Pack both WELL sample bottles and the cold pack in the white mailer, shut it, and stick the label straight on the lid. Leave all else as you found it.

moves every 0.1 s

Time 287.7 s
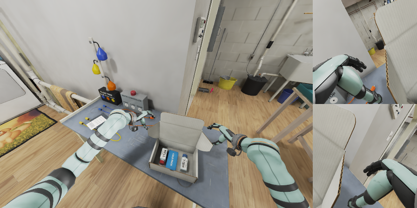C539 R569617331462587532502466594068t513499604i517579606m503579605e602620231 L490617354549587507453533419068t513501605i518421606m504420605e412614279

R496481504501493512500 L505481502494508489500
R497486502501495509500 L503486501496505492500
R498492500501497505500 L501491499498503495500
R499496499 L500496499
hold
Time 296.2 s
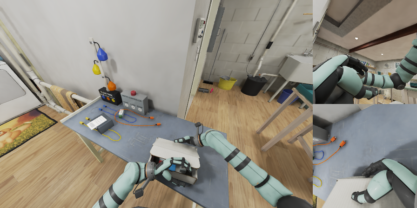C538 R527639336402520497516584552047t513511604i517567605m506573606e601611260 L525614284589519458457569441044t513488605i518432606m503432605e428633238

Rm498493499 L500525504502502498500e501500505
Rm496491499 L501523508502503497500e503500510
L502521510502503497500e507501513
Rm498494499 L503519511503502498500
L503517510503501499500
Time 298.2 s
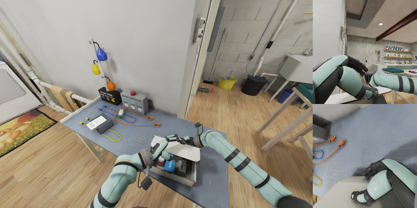C539 R526640335402520496515585551044t514511604i517567605m503567605e601611259 L522598301591542499475555420044t513488605i518432606m503432605e433633239

L492506520498490515500e501499523
Rt497500500 L494505516498492513500e498498524
L496502511499494509500e497497520
L497501505500497505500
hold
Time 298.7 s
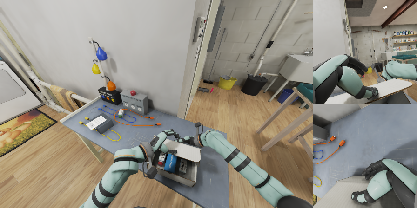C539 R526639335402520496515585551044t513511605i517567605m503567605e601611258 L518601309580559509475547415044t513488605i518432606m503432605e432632249

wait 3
Rt497500500
L500501500500500501500
L499505503501501503500
L499511504502501505500
L499517502502499505500t499501500
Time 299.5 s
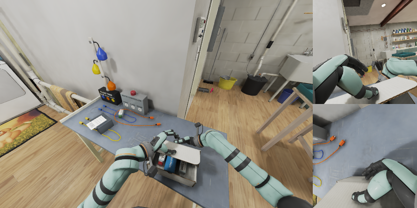C539 R526640335402520496515585551044t511511605i517567605m503567605e601611259 L518604310578562509472547416044t514488605i518432606m503432605e431632250

Rt499500500 L500521500502498504500
Rt501500500 L501522501502499502500t498501500
Rt502500500 L501522504503500500500
L501523505506500499500t496500500
L500523501509499497500
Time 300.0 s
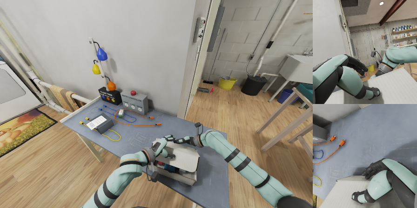C539 R527640335402520496515585551044t512511605i517567605m504568605e601611259 L519616312576564514472551419047t516491605i518432606m503432605e427632245

Rm500500501 L498522495511499496500t494497500
L497521490512500496500
Rm499500501 L496522489512500496500t493496499
Rm499499500 L496522489511500496500t492496499
L496522490510500497500
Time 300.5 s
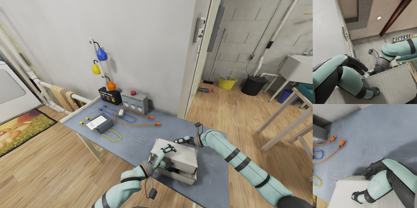C539 R527639335402520496515585551044t512511605i517567605m504568606e601611259 L517628307580554527477568431045t516489604i518432606m503432605e420631235

L497519492508500498500t491497500
L498515495505500498500
Rm498499500 L498509497503500499500t491498499
L499503499
hold
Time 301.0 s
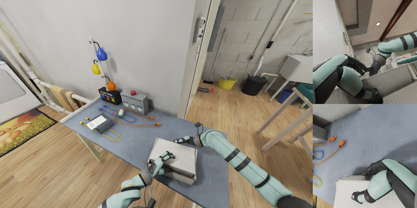C539 R527639335402520496515585551044t512511605i517567605m504568606e601611259 L516635304581550531479574436044t513489604i518432606m503432605e419631231

hold
Rm499498499 L500498500497500501500
L500498499494500502500
L501498497490500503500
L501499496487500505500
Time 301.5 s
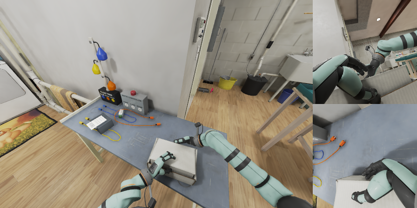C539 R526639335402520496515585551044t512511605i517567605m503568605e601611259 L517635303580554527477569431044t511489604i518432606m503432605e419631230

L500502493486499505500t496498500
L499505491486499505500
Rm499498500 L499507491489500504500t503501501
R500497500t500503500i500497500m500500501 L498511492493500502500t505502501
R503492505501501499500t500508500i500492500 L498513494t505502501
